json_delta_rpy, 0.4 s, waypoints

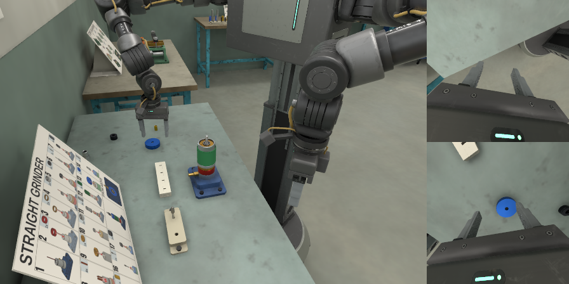R 400 -279 71, 0 0 -100, 70 -71 0, 76. L 419 302 181, 0 0 -100, -94 -35 0, 62. Base. Camera 879 464 607, -61 -56 -55, -69 73 2

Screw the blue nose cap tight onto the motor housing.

{"right": {"position": {"x": 0.0, "y": -30.7, "z": -20.4}, "rotation": {"roll": 0.0, "pitch": -0.2, "yaw": 5.0}}, "left": {"position": {"x": -0.5, "y": 0.4, "z": 0.3}}, "base": {"forward": 0.5, "left": 0.0, "turn_left": 0.0}}
